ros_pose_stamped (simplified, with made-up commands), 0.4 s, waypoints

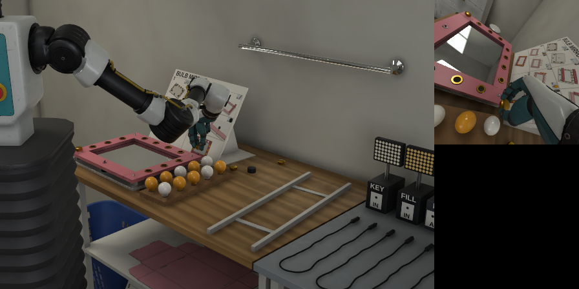R 472 -474 93, 0 0 -100, 84 55 0, 19, tips 15 29 124, 24 61 125, 6 64 125, -10 42 56, -22 42 51. Base. Camera -1443 -607 779, 94 3 -34, 3 -100 -1
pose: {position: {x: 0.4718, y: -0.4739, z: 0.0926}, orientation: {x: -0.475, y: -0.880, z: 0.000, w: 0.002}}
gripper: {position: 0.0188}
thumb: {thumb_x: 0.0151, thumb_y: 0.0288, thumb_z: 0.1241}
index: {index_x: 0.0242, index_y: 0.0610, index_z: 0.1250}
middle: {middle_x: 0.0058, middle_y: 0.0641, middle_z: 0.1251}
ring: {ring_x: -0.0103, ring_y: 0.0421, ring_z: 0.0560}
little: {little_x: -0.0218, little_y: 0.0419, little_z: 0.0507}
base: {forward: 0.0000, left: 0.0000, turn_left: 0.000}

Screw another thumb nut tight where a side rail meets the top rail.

pose: {position: {x: 0.4975, y: -0.4490, z: 0.0796}, orientation: {x: -0.308, y: -0.951, z: 0.002, w: 0.001}}
gripper: {position: 0.0038}
thumb: {thumb_x: 0.0160, thumb_y: 0.0406, thumb_z: 0.1211}
index: {index_x: 0.0232, index_y: 0.0556, index_z: 0.1234}
middle: {middle_x: 0.0055, middle_y: 0.0584, middle_z: 0.1226}
ring: {ring_x: -0.0106, ring_y: 0.0423, ring_z: 0.0559}
little: {little_x: -0.0214, little_y: 0.0419, little_z: 0.0506}
